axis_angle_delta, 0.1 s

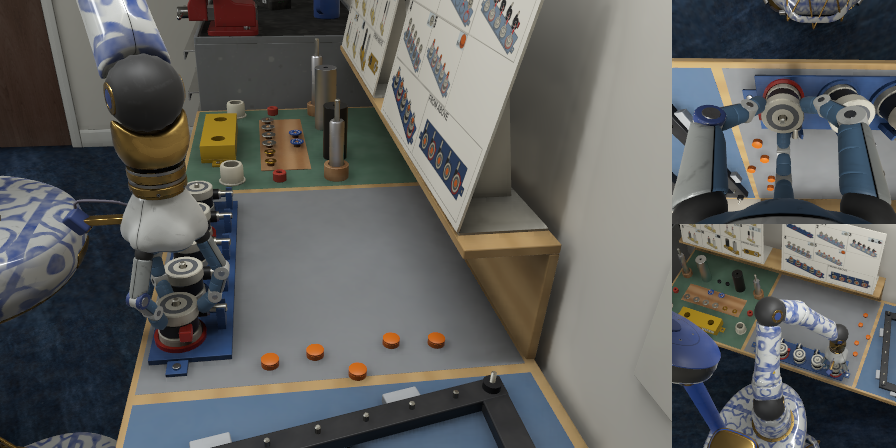R 380 -142 57, 0 -1 -100, 49 87 -1, 43, tips 0 -31 146, 25 14 146, -26 14 146. Base. Camera 490 -719 479, 12 86 -49, 99 -13 1

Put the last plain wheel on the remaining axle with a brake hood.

position: 0.0 0.0 0.0; gripper: 4.9; thumb: 0.0 -0.3 0.0; index: 0.3 0.2 0.1; middle: -0.3 0.2 0.0
